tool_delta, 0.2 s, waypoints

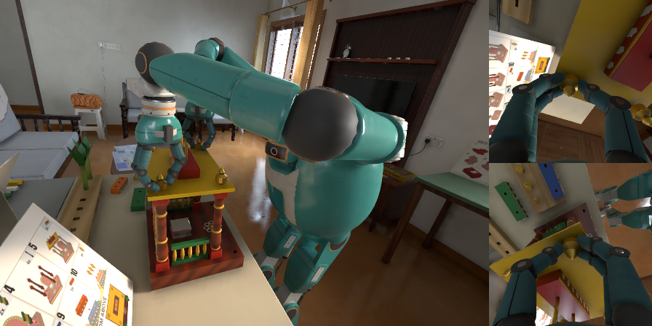R -123 247 708, 0 100 0, 100 0 1, 18, tips 0 -18 145, 12 17 146, -12 17 146. L -154 246 439, 0 100 0, 72 0 69, 18, tips 0 18 145, 12 -16 147, -12 -17 146. Base. Camera 539, 5 38 92, 99 -12 0

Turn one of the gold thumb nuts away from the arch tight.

R500500500500500512485t500522490i500482493m500481493 L499501501499500501485t500479490i500518493m500517493 B500500500
